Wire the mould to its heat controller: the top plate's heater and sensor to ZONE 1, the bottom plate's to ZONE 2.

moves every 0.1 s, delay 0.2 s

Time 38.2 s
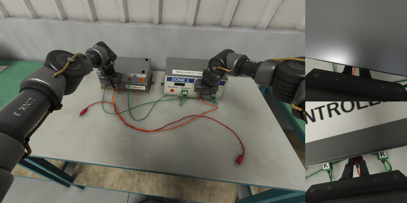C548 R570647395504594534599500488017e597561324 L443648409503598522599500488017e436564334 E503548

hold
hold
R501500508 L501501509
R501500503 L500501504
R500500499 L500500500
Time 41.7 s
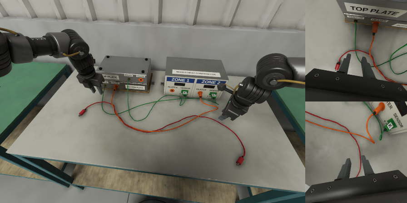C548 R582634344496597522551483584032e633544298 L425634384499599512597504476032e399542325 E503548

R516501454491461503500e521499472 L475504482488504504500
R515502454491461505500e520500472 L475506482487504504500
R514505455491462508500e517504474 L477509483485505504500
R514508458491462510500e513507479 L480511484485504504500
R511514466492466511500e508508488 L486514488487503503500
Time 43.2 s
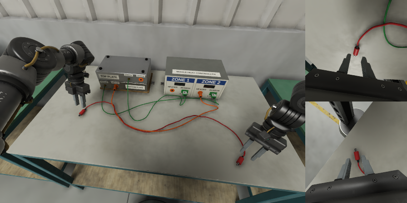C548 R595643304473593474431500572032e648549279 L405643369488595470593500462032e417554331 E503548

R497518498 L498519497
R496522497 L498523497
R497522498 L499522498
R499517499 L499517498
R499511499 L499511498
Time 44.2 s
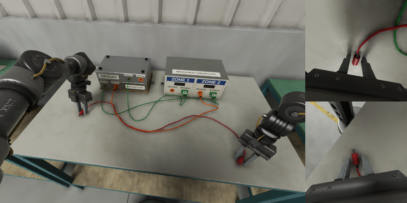C548 R594655303473593474431500572032e646556282 L404655367488595470593500462032e417563331 E503548

hold
hold
L499500500
hold
hold
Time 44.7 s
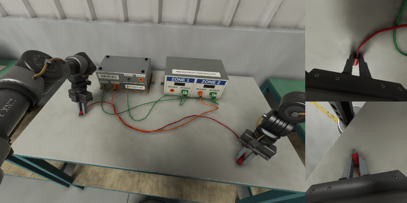C548 R594655303473593474431500572017e646556282 L404655367487594470593501462017e418563331 E503548

hold
R500492500501501500500 L500493500501499500500
R499483501501503499500 L501486500502496500500
R496473505502510495500 L503477500505488502500
R490468511503517492500 L508472501509480503500
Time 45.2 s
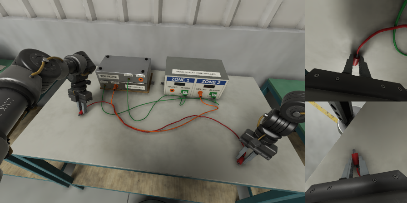C548 R594653303473593475432500573017e646555281 L404653367487595470593501463017e417562330 E503548

R481471520505523490500e495482509 L516470504514470504500
R473479528506527490500e485485522 L524472505516463504500e465473487
R469489534507529491500e479490530 L530478506516459503500e475478489
R468497536507530493500e474495535 L535484507516458501500e484484491
R468502535507531494500 L538490506514457499500e490494495
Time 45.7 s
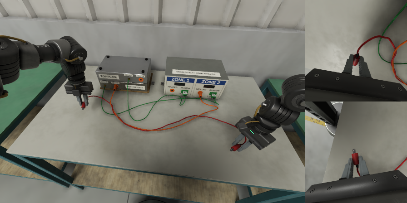C548 R585640313481598491463501593017e645548284 L412640369491599486599510512017e401548326 E503548

R467502535507531495500 L539491506514457497500e496498498
R466502535507531497500 L539494505512457496500e501497500
R466502535507531499500 L539495506511457494500e505499502
R467502534507531500500 L539495506510457493500
R468502534507530501500 L539495505509457492500
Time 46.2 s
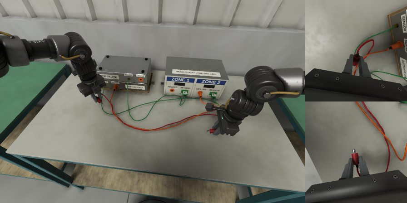C548 R568640331491599511518490598017e628546303 L432634372497600507561496579017e397544324 E503548

R467502534507530502500 L539494505508457491500
R466501534507530503500 L539494505507458490500
R466501533506530504500 L538494504506458489500
R466502533506530506500 L538494504505458488500e523504508
R467502533506529507500 L538494506504459488500e527497508
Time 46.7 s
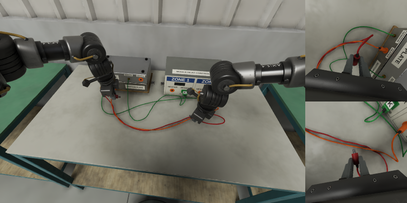C548 R550641349499597526566482573017e607549317 L452632375501598522488478597017e403547327 E503548

R468502534506529507500 L539494508504458487500e530497508
R471503536505528508500 L537496512503459487500e530504507
R474504538504528508500 L534498516502460486500e532509507
R479505541504527509500 L529500523502461486500e532510506
R485505541504525509500 L523502527501464487500
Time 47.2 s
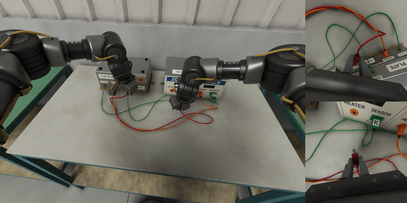C548 R533643368503594534596488527017e586554325 L472629380503595530421484559017e417548331 E503548

R493506538503521508500 L516503527500472490500
R498505533502515505500 L509503524500482494500
R501504525502508503500 L505502519501491497500
R502502517 L502501514
R502500508 L500501507
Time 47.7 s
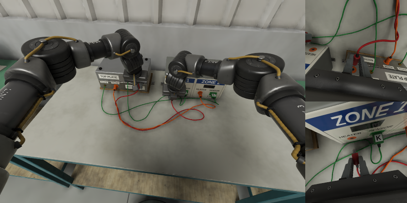C548 R527646387504593537599500489017e571561326 L481631393504595532401499513017e432554332 E503548

hold
R500500500
hold
hold
R501500503 L500500503500499500500
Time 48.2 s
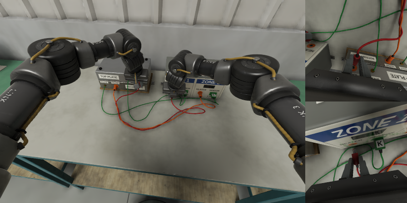C548 R528647390504593538599500489017e568562326 L482631396504594533401500512017e435554333 E503548

R501500506499500500500 L501500506
R501501508 L502500507500499500500
R501500508 L501499508
R501500508 L501499508
R501499509 L501499509
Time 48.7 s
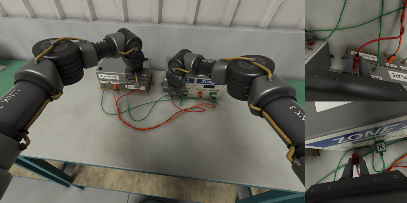C548 R528647393504593536599500489017e566563326 L482631398503594533401500511017e438554333 E503548

R501500511 L501500510
R502500515 L502500514
R502500517 L502500516
R503500519 L502500517
R503500519 L502500515
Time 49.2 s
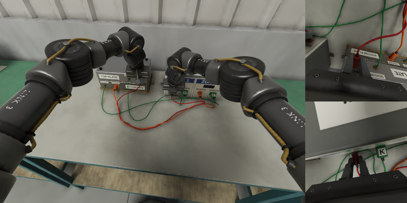C548 R529647397504594535599500489017e561564327 L483631403503595532401500511017e445555334 E503548

hold
hold
R501500509 L501501509
R500500504 L500500503
R500500499e516493502 L500500499
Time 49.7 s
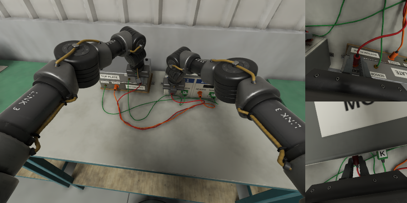C548 R529647399504594534599500489017e557565328 L483631405503595531401499511017e451556334 E503548

R500499496 L500500496
R500499496 L500500496
hold
hold
R500499498500500500515 L500499498499500500515
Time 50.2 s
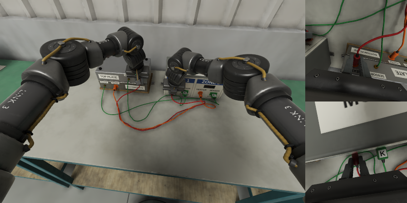C549 R529647396504593537599500489017e563562326 L483631401503594533401500511017e443555332 E503548

R500499500 L500499500
hold
hold
hold
hold
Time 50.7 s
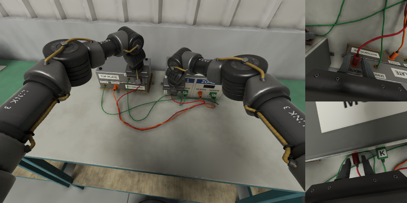C548 R529647397504593537599500489032e562563326 L483631402503594533401500511032e444555333 E503548

hold
hold
R500490492 L499490492
R500480482500499500500 L496480482
R503466470499498500500 L490466472500502500500e461476500
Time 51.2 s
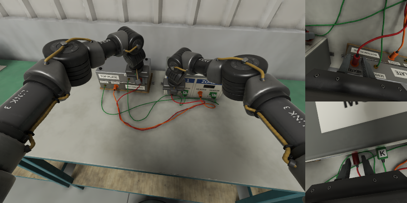C548 R529647396504593537599500489032e562563326 L483631402503594533401500511032e444555332 E503548

R507458461499495500500 L483457465500506500500e453462496
R515452456499488500500 L474452461500512500500e444452490
R522454456499482500500 L468454461499517500500e443449483
R526459460499478500500 L466459465498521500500e446459480
R524467465500478500500 L469467471499523500500e450474479
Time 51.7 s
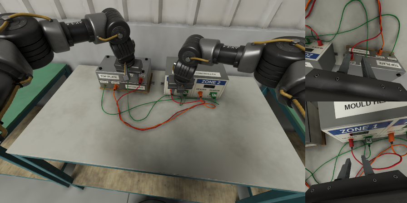C548 R533627379500593537600500501032e581550325 L474611386507594533403500522032e423540331 E503548

R519476474500482500500 L476476480499519500500
R512484484499488500500 L484485487499513500500
R506492493499493500500 L491492494
L497498499500502500500
hold
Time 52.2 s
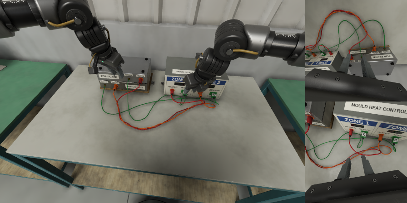C548 R542613365488593535595500531032e604540318 L462597375517594529414500551032e401527322 E503548

hold
R500500499
hold
hold
hold
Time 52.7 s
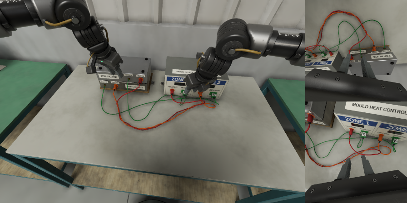C548 R543613365488593535595500532032e605540317 L461597374517594528414500552032e400526321 E503548

hold
hold
hold
hold
hold
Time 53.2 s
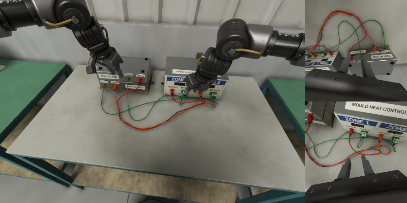C548 R543613365488593535595500532032e605540317 L461597374517594528414500551032e400526321 E503548

hold
hold
hold
hold
hold
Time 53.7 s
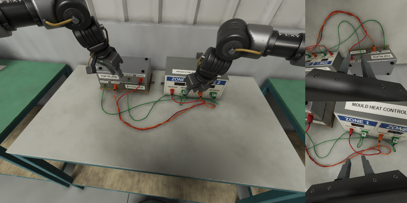C548 R543613365488593535595500532032e605540317 L461597374517594528414500551032e400526321 E503548

done
